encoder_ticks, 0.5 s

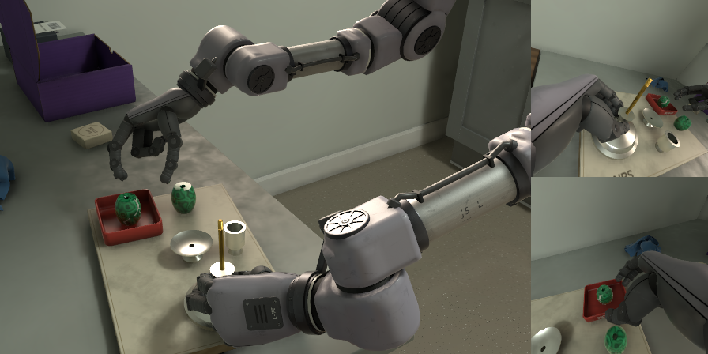R joints 5 15 87 10 -42 59, 577 -368 84, 43 44 -79, 72 -70 0, 55, tips 15 12 124, 24 82 125, 5 82 125, -11 40 66, -27 38 59. L joints 37 -16 35 62 -45 -23, 590 -118 58, -18 -85 -50, -97 22 -3, 16, tips 15 -30 124, 21 -57 125, 5 -64 126, -12 -43 56, -28 -40 51. Torso joints 604. Base. Camera 870 392 562, -48 -71 -52, -83 56 0
2109,2223,3038,2167,1573,2717,55,15,12,124,24,82,125,5,82,125,-11,40,66,-27,38,59,2464,1871,2442,2754,1533,1788,16,15,-30,124,21,-57,125,5,-64,126,-12,-43,56,-28,-40,51,604,0,0,2048

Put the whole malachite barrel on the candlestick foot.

1975,2129,3147,1825,1545,3053,55,15,12,124,24,82,125,5,82,125,-11,40,66,-27,38,59,2461,1871,2442,2748,1532,1794,1,18,-57,114,20,-42,117,4,-52,122,-12,-43,56,-27,-39,51,604,0,0,2048
